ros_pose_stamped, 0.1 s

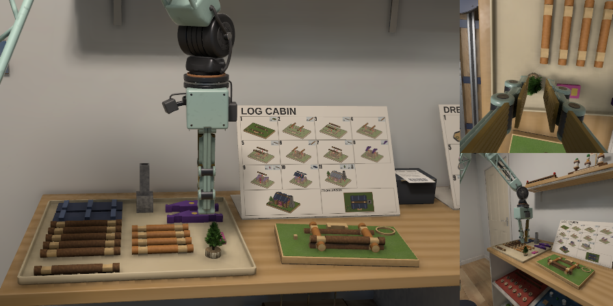R 493 -442 949, 0 -2 -100, 100 -8 1, 26. Base. Camera -664 -278 1355, 95 -17 -25, -17 -98 3
pose: {position: {x: 0.4935, y: -0.4416, z: 0.9490}, orientation: {x: 0.736, y: 0.677, z: -0.005, w: 0.009}}
gripper: {position: 0.0263}
base: {forward: 0.0000, left: 0.0000, turn_left: 0.000}

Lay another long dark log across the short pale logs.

pose: {position: {x: 0.4975, y: -0.3829, z: 0.9470}, orientation: {x: 0.730, y: 0.683, z: 0.001, w: 0.001}}
base: {forward: 0.0000, left: -0.0001, turn_left: 0.000}
